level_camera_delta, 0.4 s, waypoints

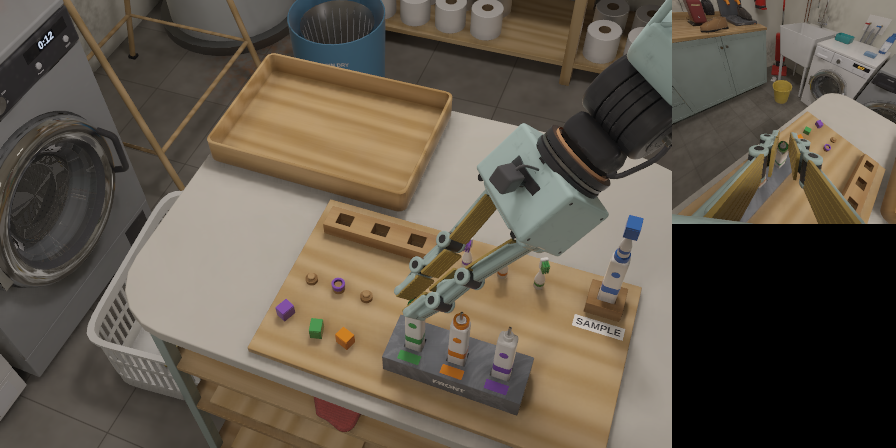R 44 794 516, -68 71 -20, -28 0 96, 19. Camera 1839, -6 78 62, 100 8 0

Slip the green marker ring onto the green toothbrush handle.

R500500500499500500513
